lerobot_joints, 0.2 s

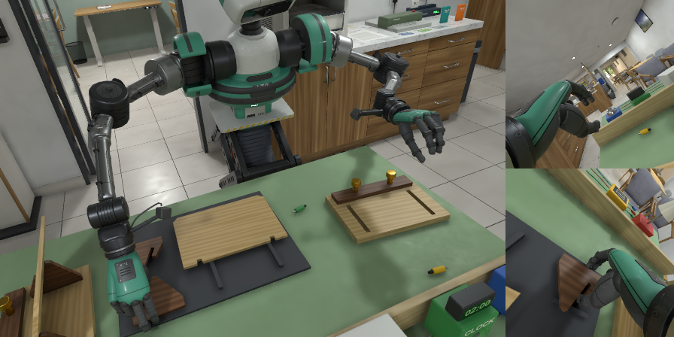R joints 102 57 -115 59 106 -41 -4, 635 -466 28, -13 0 -99, 99 3 -13, 62, tips 15 8 125, 24 83 125, 7 88 126, -10 41 66, -21 39 59. L joints 42 65 -42 121 -16 -42 82, 621 230 210, 78 -6 -62, -62 5 -79, 40, tips 15 -19 125, 24 -74 126, 7 -74 125, -10 -40 66, -22 -39 59. Torso joints 193. Base. Camera 1160 -358 665, -80 23 -55, 33 94 -8
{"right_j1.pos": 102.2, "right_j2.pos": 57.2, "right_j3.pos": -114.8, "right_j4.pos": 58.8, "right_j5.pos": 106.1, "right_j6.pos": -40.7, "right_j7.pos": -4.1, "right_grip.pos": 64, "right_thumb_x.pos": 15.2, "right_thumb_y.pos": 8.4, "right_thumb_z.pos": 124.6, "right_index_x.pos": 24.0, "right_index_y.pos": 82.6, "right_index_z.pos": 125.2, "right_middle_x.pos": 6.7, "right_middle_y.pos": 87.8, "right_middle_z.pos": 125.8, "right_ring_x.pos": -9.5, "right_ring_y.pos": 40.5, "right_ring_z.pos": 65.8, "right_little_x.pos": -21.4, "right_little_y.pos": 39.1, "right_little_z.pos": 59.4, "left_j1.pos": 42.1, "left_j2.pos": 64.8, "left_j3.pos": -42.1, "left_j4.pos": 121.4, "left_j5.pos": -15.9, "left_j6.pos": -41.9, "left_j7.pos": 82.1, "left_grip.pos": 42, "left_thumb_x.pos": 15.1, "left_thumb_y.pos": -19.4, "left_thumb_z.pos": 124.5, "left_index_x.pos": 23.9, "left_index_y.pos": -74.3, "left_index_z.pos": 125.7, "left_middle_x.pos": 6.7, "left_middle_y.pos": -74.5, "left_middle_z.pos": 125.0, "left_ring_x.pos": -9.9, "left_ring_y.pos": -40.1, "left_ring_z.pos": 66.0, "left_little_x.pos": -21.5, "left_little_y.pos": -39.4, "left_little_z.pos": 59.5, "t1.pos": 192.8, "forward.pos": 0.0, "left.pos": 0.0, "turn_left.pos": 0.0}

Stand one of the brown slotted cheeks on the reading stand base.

{"right_j1.pos": 102.3, "right_j2.pos": 57.3, "right_j3.pos": -114.8, "right_j4.pos": 59.0, "right_j5.pos": 105.9, "right_j6.pos": -40.8, "right_j7.pos": -4.0, "right_grip.pos": 61, "right_thumb_x.pos": 15.2, "right_thumb_y.pos": 9.8, "right_thumb_z.pos": 124.6, "right_index_x.pos": 24.0, "right_index_y.pos": 79.7, "right_index_z.pos": 125.2, "right_middle_x.pos": 6.7, "right_middle_y.pos": 87.0, "right_middle_z.pos": 124.8, "right_ring_x.pos": -9.5, "right_ring_y.pos": 40.5, "right_ring_z.pos": 65.0, "right_little_x.pos": -21.3, "right_little_y.pos": 39.1, "right_little_z.pos": 59.5, "left_j1.pos": 42.0, "left_j2.pos": 64.9, "left_j3.pos": -42.1, "left_j4.pos": 121.5, "left_j5.pos": -15.9, "left_j6.pos": -41.9, "left_j7.pos": 82.2, "left_grip.pos": 42, "left_thumb_x.pos": 15.0, "left_thumb_y.pos": -19.0, "left_thumb_z.pos": 124.5, "left_index_x.pos": 23.9, "left_index_y.pos": -74.2, "left_index_z.pos": 125.7, "left_middle_x.pos": 6.7, "left_middle_y.pos": -74.5, "left_middle_z.pos": 124.9, "left_ring_x.pos": -10.0, "left_ring_y.pos": -40.8, "left_ring_z.pos": 65.8, "left_little_x.pos": -21.4, "left_little_y.pos": -39.5, "left_little_z.pos": 59.2, "t1.pos": 192.8, "forward.pos": 0.0, "left.pos": 0.1, "turn_left.pos": 0.0}
